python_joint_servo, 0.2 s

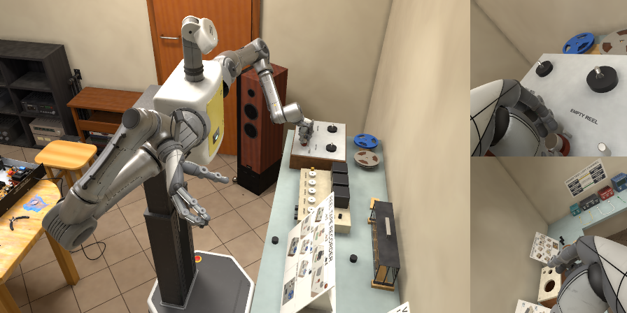R joints -45 66 108 144 -106 104 -49, 257 -531 670, 92 -9 -39, -16 -97 -16, 104, tips 9 -10 133, 25 112 135, 7 113 135, -11 113 131. L joints 22 82 -74 122 17 -75 135, 432 509 140, 0 0 -100, -48 -88 0, 28, tips 15 -28 134, 26 -72 135, 6 -73 135, -11 -44 71. Torso joints 912. Base. Camera 451 -1179 1305, -17 77 -61, 98 21 -1
right.servo_j([-0.787, 1.150, 1.888, 2.512, -1.851, 1.820, -0.857])
right.gripper.move(0.104)
right.move_thumb(0.009, -0.010, 0.133)
right.move_index(0.025, 0.112, 0.135)
right.move_middle(0.007, 0.113, 0.135)
right.move_ring(-0.011, 0.113, 0.131)
left.servo_j([0.381, 1.436, -1.284, 2.125, 0.304, -1.306, 2.352])
left.gripper.move(0.028)
left.move_thumb(0.015, -0.028, 0.134)
left.move_index(0.026, -0.072, 0.135)
left.move_middle(0.006, -0.073, 0.135)
left.move_ring(-0.011, -0.044, 0.071)
torso.move(0.912)
base.move(0.000, 0.000, 0.000)

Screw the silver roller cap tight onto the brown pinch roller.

left.servo_j([0.381, 1.436, -1.285, 2.125, 0.302, -1.307, 2.350])
left.gripper.move(0.019)
left.move_thumb(0.016, -0.034, 0.134)
left.move_index(0.026, -0.068, 0.135)
left.move_middle(0.007, -0.068, 0.135)
